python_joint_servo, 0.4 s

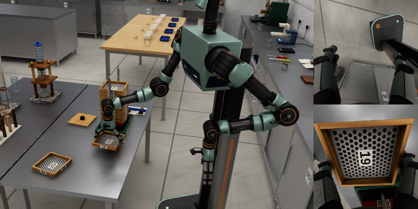R joints 20 0 58 1 -78 32, 512 -241 55, 0 0 -100, 85 -53 0, 126, tips 0 -83 140, 12 81 142, -12 81 142. L joints -59 23 137 12 -77 92, 124 281 162, 0 0 -100, -27 -96 0, 126, tips 0 75 145, 12 -74 147, -12 -74 147. Torso joints 846. Base. Camera 696 1293 1085, -26 -85 -45, -96 27 4
right.servo_j([0.352, 0.008, 1.011, 0.010, -1.363, 0.554])
right.gripper.move(0.126)
right.move_thumb(0.000, -0.083, 0.140)
right.move_index(0.012, 0.081, 0.142)
right.move_middle(-0.012, 0.081, 0.142)
left.servo_j([-1.025, 0.409, 2.400, 0.212, -1.343, 1.601])
left.gripper.move(0.126)
left.move_thumb(0.000, 0.075, 0.145)
left.move_index(0.012, -0.074, 0.147)
left.move_middle(-0.012, -0.074, 0.147)
torso.move(0.846)
base.move(0.000, 0.000, 0.000)

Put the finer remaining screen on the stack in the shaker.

right.servo_j([0.396, 0.055, 1.195, 0.053, -1.592, 0.526])
right.move_thumb(0.000, -0.054, 0.149)
right.move_index(0.012, 0.058, 0.150)
right.move_middle(-0.012, 0.056, 0.149)
